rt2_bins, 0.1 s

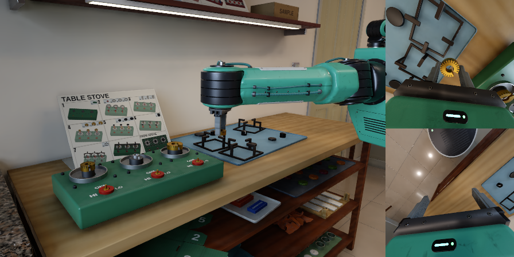R 342 -198 295, 0 0 -100, 28 96 0, 110. L 424 483 108, 0 0 -100, -69 72 0, 45. Base. Camera -522 961 381, 91 -35 -24, -36 -93 0

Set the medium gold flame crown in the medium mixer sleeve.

0 128 128 128 128 128 128 0 122 146 130 128 128 153 173 128 128 128
